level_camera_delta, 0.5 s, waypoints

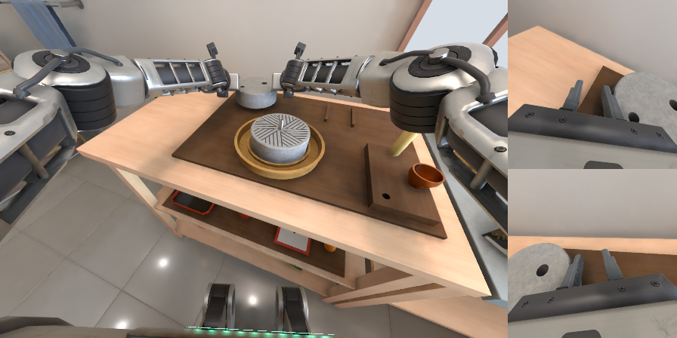R 118 273 652, 5 50 87, 100 -1 -5, 36. L -99 275 658, 4 50 87, 100 0 -4, 35. Base. Camera 339, 0 75 66, 100 0 0

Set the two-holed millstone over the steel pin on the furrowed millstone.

R486407432501495503505 L543405432501503498505
